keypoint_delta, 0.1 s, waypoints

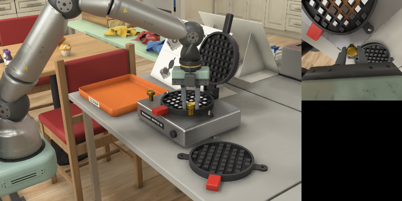R 106 478 1067, 0 100 0, 99 0 -16, 28. Camera 607, -2 40 92, 100 4 0

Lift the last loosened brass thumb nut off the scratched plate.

R494522496528501499471501503
